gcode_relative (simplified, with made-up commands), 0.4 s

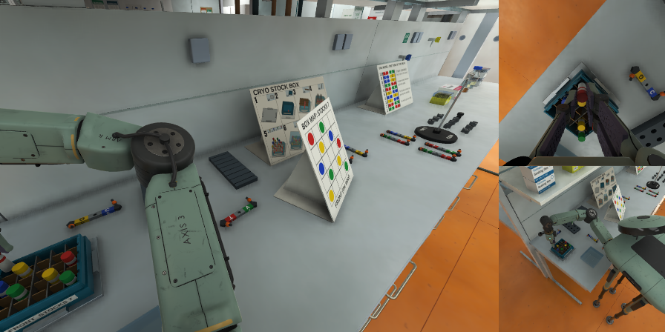R 607 346 115, 0 0 -100, 87 -50 0, 16. Base. Camera 239 -32 452, 76 -30 -57, -36 -93 0

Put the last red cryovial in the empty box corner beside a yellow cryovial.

G91 G1 X-0.3 Y0.4 Z-5.2 A0.0 B0.0 C0.0 S10.5
